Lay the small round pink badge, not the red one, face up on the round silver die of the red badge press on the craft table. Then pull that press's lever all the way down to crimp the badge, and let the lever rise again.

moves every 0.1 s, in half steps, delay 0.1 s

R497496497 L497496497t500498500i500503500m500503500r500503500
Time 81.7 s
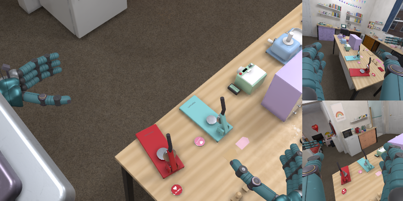C557 R604805387466507594591529531202t500381732i537616735m500616735r463616735e561715288 L413807469594508533534477409202t500620732i537383734m500383734r463383734e321705382

Lt500506496i500504500m500504500r500504500
Lt500485505i500517505m500517505r500517505
L498498499t500475509i500517505m500517505r500517505
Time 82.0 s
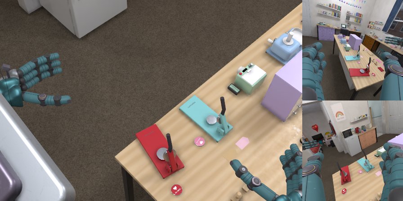C557 R604805387466508594591529531202t500381732i537616735m500616735r463616735e561715288 L413807469594508533534477409202t500619731i537386735m500386735r463386735e321705382

Lt500475509i500517504m500517504r500517504
Lt500475508i500517504m500517504r500517504
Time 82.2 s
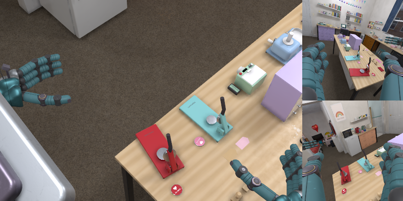C557 R604805387466508594591529531202t500381732i537616735m500616735r463616735e561715288 L413807469594508533534477409186t500610735i537397738m500397738r463397738e321705382

Lt500477505i500517503m500517503r500517503
Lt500481504i500517503m500517503r500517503
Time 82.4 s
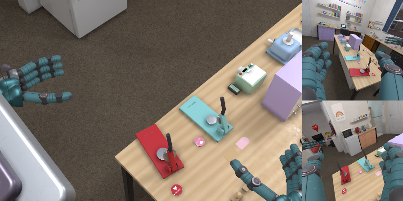C557 R604805387466508594591529531202t500381732i537616735m500616735r463616735e561715288 L413807469594508533534477409162t500596740i537406740m500406740r463406740e321705382

Lt500486502i500512501m500517502r500517502
Lt500489500i500508500m500517501r500517501
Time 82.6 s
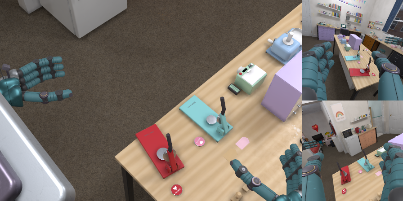C557 R604805387466508594591529531202t500381732i537616735m500616735r463616735e561715288 L413807469594508533534477409138t500583743i537417742m500417742r463417742e321705382

Lt500492500i500506500m500517501r500517501
Lt500493499i500505499m500517500r500517500
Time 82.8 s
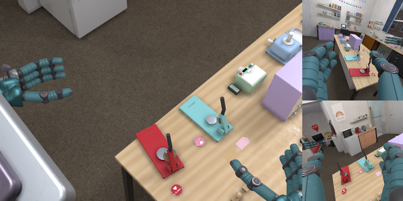C557 R604805387466508594591529531202t500381732i537616735m500616735r463616735e561715288 L413807469594508533534477409122t500577743i537423742m500427743r463427743e321705382

Lt500491499i500505499m500515499r500517499
Lt500490499i500504499m500511499r500517499
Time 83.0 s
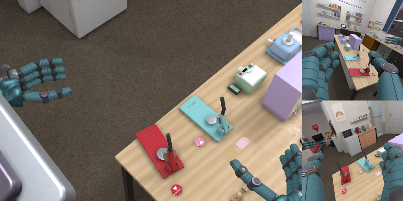C557 R604805387466508594591529531202t500381732i537616735m500616735r463616735e561715288 L413807469594508533534477409108t500573743i537426742m500437743r463437743e321705382

Lt500489498i500505498m500508498r500517498
Lt500489498i500505499m500507498r500517498
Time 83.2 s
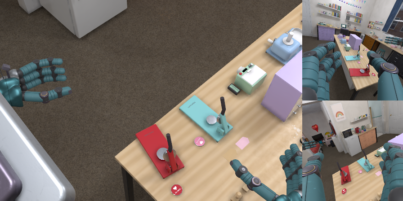C557 R604805387466508594591529531202t500381732i537616735m500616735r463616735e561715288 L413807469594508533534477409094t500567742i537429741m500445742r463447742e321705382

L495494497t500490497i500505498m500506498r500517497
L495494495t500490497i500506499m500506498r500516497
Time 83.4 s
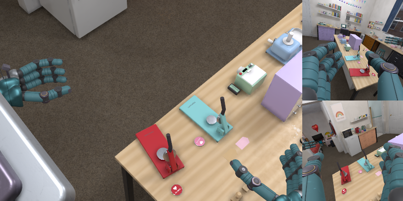C557 R604805387466508594591529531202t500381732i537616735m500616735r463616735e561715288 L413807469594508533534477409083t500561741i537433740m500450741r463458741e321705382

L495494495t500490497i500505499m500505498r500516496
Lt500489496i500506498m500505497r500516495
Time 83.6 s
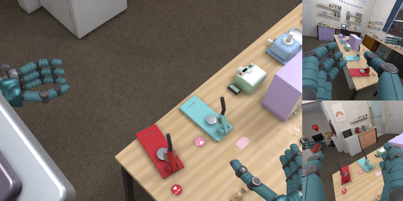C557 R604805387466508594591529531202t500381732i537616735m500616735r463616735e561715288 L412806469594508533534477409073t500555740i537436739m500453740r463468740e321705382

Lt500490496m500505498r500516495
Lt500490495i500505498m500505497r500515494
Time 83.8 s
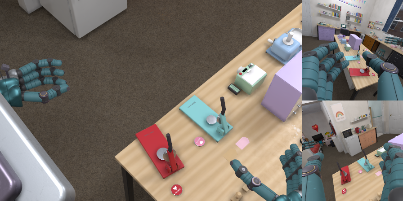C557 R604805387466508594591529531202t500381732i537616735m500616735r463616735e561715288 L412806469594508534534477409064t500549738i537439739m500456739r463477737e321704381

L500498498t500491496i500505498m500505498r500515494
L516504498500502502500t500494497i500505498m500505497r500515493
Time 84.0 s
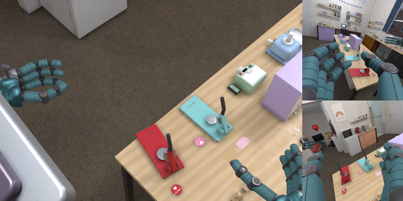C557 R604805387466508594591529531202t500381732i537616735m500616735r463616735e561715288 L412806469594508533534477409055t500543735i537442737m500459737r463487734e321704382

L537512502501502504500i500505498r500515493
L560522513501504506500r500514492
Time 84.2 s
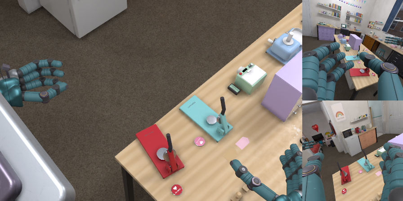C557 R604805387466508594591529531202t500381732i537616735m500616735r463616735e561715288 L412807469594508533534477409049t500539733i537445736m500462736r463493731e321705382

L575528523502504508500r500514492
L584532536501506512500r500513491
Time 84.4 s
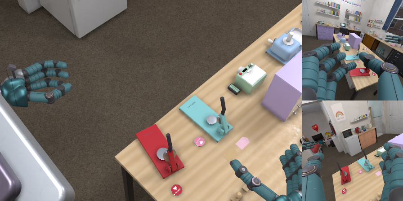C557 R604805387466508594591529531202t500381732i537616735m500616735r463616735e561715288 L417809469594509532533477409045t500537732i537447735m500464734r463503726e323706385

L588534543501506514500r500513491
L589536547502506516500r500513491
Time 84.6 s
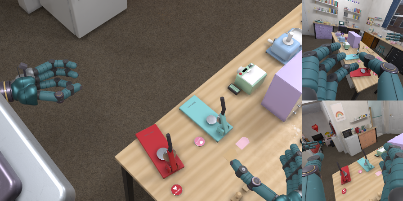C557 R604805387466508594591529531202t500381732i537616735m500616735r463616735e561715288 L425812472595511530532479408044t500537732i537448735m500464734r463511721e328709389

L591538546502506516500r500511491e571524541
L593538544502506518500r500508493e577522537
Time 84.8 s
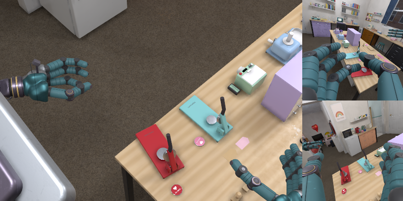C557 R604805387466508594591529531202t500381732i537616735m500616735r463616735e561715288 L437817478595517526529481406044t500537732i537448735m500464734r463521714e333712393

L595540539502506518500r500505494e580522535
L595540537503504520500r500503495
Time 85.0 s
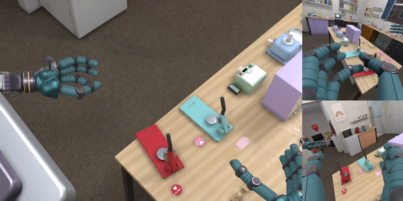C557 R603805387466508594591529531202t500381732i537616735m500616735r463616735e561715288 L444821482595521523527482405044t500537732i537448735m500464734r463526710e341715398

L596544531503506520500r500502496
L597544527505506519500r500502496
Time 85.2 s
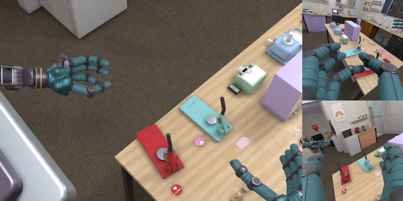C557 R604805387466508594591529531202t500381732i537616735m500616735r463616735e561714288 L456827487594528519524484404044t500537732i537448735m500464734r463529706e349718402

L597546520505506519500r500502496
L598546516505506521500r500502496
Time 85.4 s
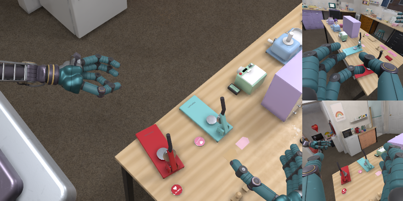C557 R604805387466508594591529531202t500381732i537616735m500616735r463616735e561714288 L466832490593533515521487403044t500537732i537448735m500464734r463530704e357721405

L597546512505506521500r500502496e601526511
L600546505505506521500r500501496e607528508
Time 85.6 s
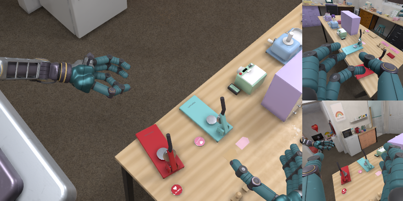C557 R604805387466508594591529531202t500381732i537616735m500616735r463616735e561714288 L475837492591539512518489402044t500537732i537448735m500464734r463531701e365725407

L599550501503506522500r500501496e606532504
L600550497505506519500r500501496e603536501
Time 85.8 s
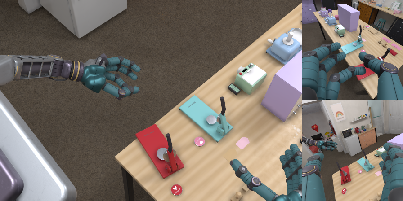C557 R604805387466508594591529531202t500381732i537616735m500616735r463616735e561714288 L483841492589544510516490402044t500537732i537448735m500464734r463532700e375728408

L597550494505506519500r500501495
L597550485505506519500r500501495
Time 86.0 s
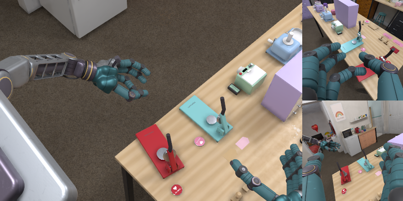C557 R604805387466508594591529531202t500381732i537616735m500616735r463616735e561714288 L495849493586551506512492401044t500537732i537448735m500464734r463533696e385732409

L597550483505506519500r500501495
L595554478506506517500r500501495
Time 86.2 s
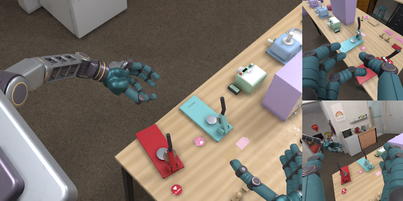C557 R604805387466508594591529531202t500381732i537616735m500616735r463616735e561714288 L505854492582557503509493401044t500537732i537448735m500464734r463534693e395736408

L594554472506506517500r500501495
L591556466506506515500r500501495e601554474
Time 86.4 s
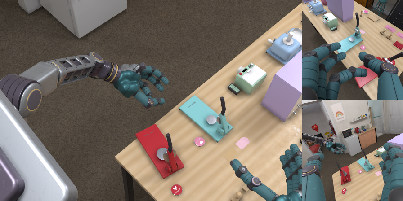C557 R604805387466508594591529531202t500381732i537616735m500616735r463616735e561714288 L515860490579562501505494400044t500537732i537448735m500464734r463534690e405741407

L587556461504506516500r500501495e596556471
L582560456503506514500r500501495e584560472
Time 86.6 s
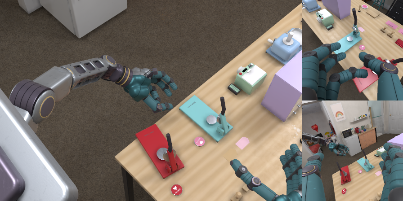C557 R604805387466508594591529531202t500381732i537616735m500616735r463616735e561714288 L524866487575566499502495400044t500537732i537448735m500464734r463535686e414747405

L579560453505504511500r500501495e577556470
L572568448505504511500r500501495e570558467
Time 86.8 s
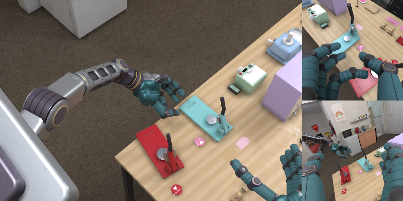C557 R604805387466508594591529531202t500381732i537616735m500616735r463616735e561714288 L533873483571570496500495400044t500537732i537448735m500464734r463536683e423753403

L567570443504502509500r500501495e563556471
L556572448r500500495e548556478
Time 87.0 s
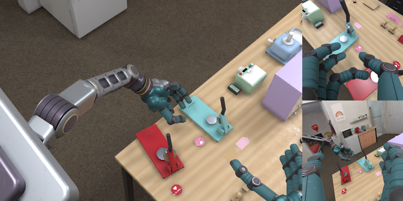C557 R604805387466508594591529531202t500381732i537616735m500616735r463616735e561714288 L540880478568573495498496400044t500537732i537448735m500464734r463536680e430758400

L545570457r500500495e537556483
L532566468r500500495
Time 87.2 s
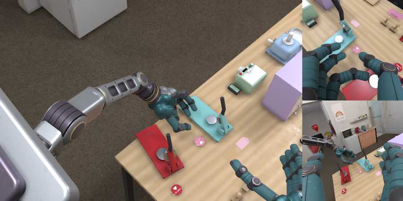C557 R604805387466508594591529531202t500381732i537616735m500616735r463616735e561714288 L546888472566575495497496400044t500537732i537448735m500464734r463536677e435763397

L524558478r500500495
L516544488r500500495
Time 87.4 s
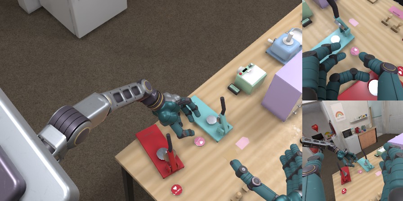C557 R604805387466508594591529531202t500381732i537616735m500616735r463616735e561714288 L550895469566575496497497400044t500537732i537448735m500464734r463536674e438769396

L511532493r500500495
L505516497r500500495
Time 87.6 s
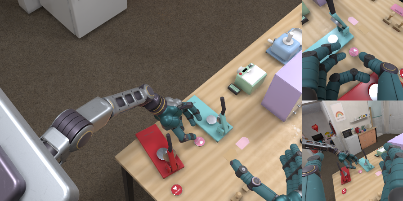C557 R604805387466508594591529531202t500381732i537616735m500616735r463616735e561714288 L552900468566575496497497400044t500537732i537448735m500464734r463536671e439773396

Lr500500495
Lr500499495
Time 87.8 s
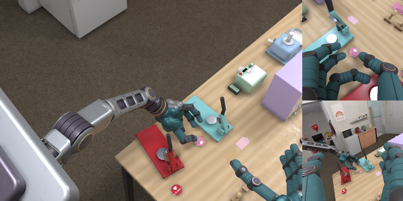C557 R604805387466508594591529531202t500381732i537616735m500616735r463616735e561714288 L553903468566575496497497400044t500537732i537448735m500464734r463536668e439776396

Lr500499495
Lr500499495
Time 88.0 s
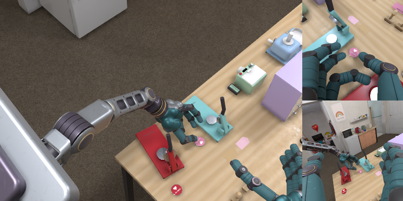C557 R604805387466508594591529531202t500381732i537616735m500616735r463616735e561714288 L554903468567574496498497400044t500537732i537448735m500464734r463536665e439776396

L503498495
L513506493r500500497
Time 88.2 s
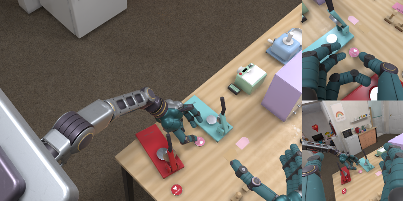C557 R604805387466508594591529531202t500381732i537616735m500616735r463616735e561714288 L553903468567574496498497400044t500537732i537448735m500464734r463536662e439776396

L522520489r500500497
L528536487502500500500
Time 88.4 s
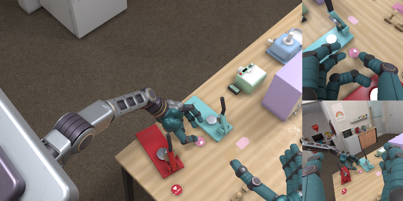C557 R604805387466508594591529531202t500381732i537616735m500616735r463616735e561714288 L555904467567574496498497400044t500537732i537448735m500464734r463535660e440777395

L528546487r500499497
L521546491
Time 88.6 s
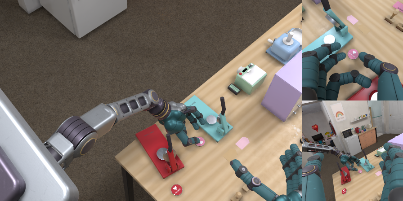C557 R604805387466508594591529531202t500381732i537616735m500616735r463616735e561714288 L558907466566575496497497400044t500537732i537448735m500464734r463535658e441783394

L509540494
L501532498
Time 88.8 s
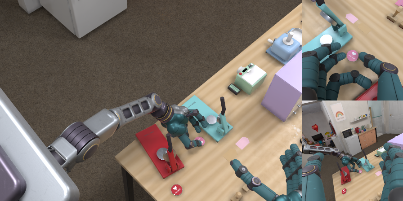C557 R604805387466508594591529531202t500381732i537616735m500616735r463616735e561714288 L560913466566575496497497400044t500537732i537448735m500464734r463535656e442790393

L500524498
L500514498501500498500
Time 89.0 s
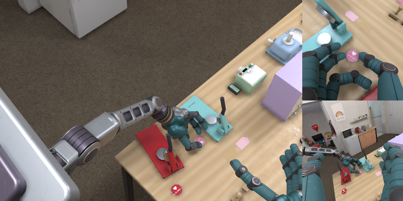C557 R604805387466508594591529531202t500381732i537616735m500616735r463616735e561714288 L561916466566575496497497400044t500537732i537448735m500464734r463534656e442795393

L497506497
L497498497
